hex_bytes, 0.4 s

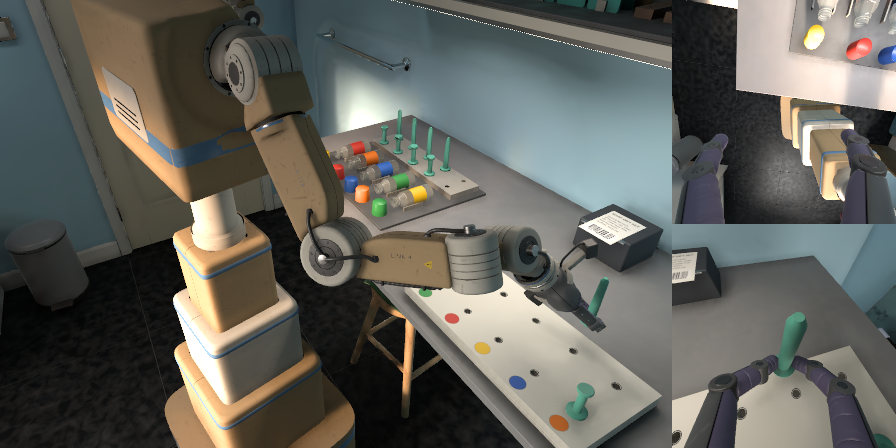R 397 579 552, 71 69 11, 15 0 -99, 12, tips 0 -13 145, 0 15 147. L -228 471 1252, 0 100 0, 62 0 -78, 126, tips 0 75 146, 0 -74 147. Base. Camera 671, -2 57 82, 100 4 0

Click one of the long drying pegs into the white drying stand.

766BE188A7387C88BFFFF8008008008008008008018047FF800800800000800800800800800800800800800
